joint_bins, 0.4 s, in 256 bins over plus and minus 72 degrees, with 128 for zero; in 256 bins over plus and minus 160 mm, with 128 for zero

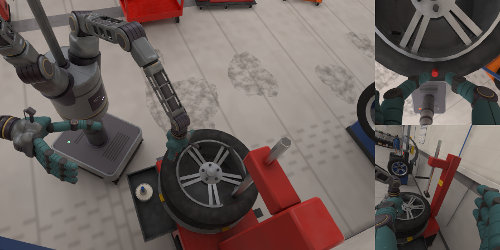R joints 58 -14 1 134 89 64 -64, 546 -479 822, 96 24 -16, 28 -91 30, 202, tips 0 -119 232, 37 116 235, 0 116 235, -37 116 235. L joints -28 69 -14 68 -6 51 117, 784 -121 306, 0 0 -100, 0 -100 0, 39, tips 0 35 232, 37 -164 207, 0 -32 235, -37 -164 206. Torso joints 231. Camera 975 -725 1685, -13 50 -86, 91 40 10

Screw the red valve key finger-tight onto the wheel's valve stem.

128 128 128 128 128 128 128 255 128 128 128 128 128 128 128 128 128 128 128 128 120 132 111 127 149 129 190 50 128 128 128 128 128 128 128 128 128 128 128 128 128
